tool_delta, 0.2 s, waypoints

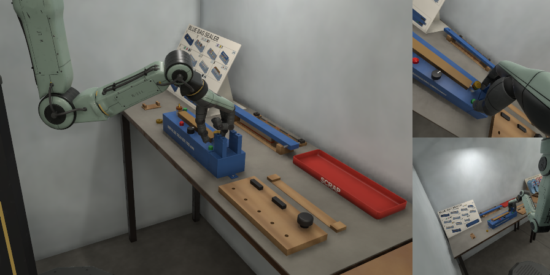R 31 563 1185, 0 100 1, 85 -1 52, 20, tips 20 31 149, 19 86 151, 8 53 89, -13 48 79. Base. Camera 671, 1 43 90, 100 -2 0

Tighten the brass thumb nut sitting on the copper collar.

R512483501501500500497t500500500i501495499m500499499r500500499 B500500500
